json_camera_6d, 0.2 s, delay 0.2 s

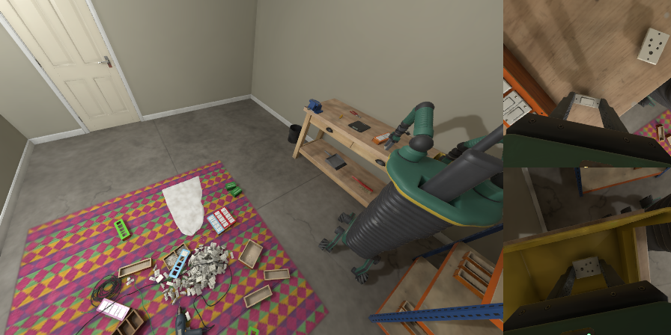R 1573 23 1442, -7 69 72, -84 35 -42, 55. L 1317 -199 1637, -7 69 72, -38 65 -66, 55. Base. Camera 1864, 7 -69 -72
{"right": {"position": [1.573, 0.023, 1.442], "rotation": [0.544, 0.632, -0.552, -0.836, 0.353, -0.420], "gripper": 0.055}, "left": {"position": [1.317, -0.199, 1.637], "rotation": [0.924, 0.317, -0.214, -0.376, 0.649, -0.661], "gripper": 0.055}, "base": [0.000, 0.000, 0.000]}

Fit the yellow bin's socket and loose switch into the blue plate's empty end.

{"right": {"position": [1.575, 0.004, 1.422], "rotation": [0.544, 0.633, -0.551, -0.836, 0.354, -0.419], "gripper": 0.045}, "left": {"position": [1.320, -0.218, 1.616], "rotation": [0.924, 0.318, -0.214, -0.377, 0.650, -0.660], "gripper": 0.046}, "base": [0.000, 0.000, 0.000]}
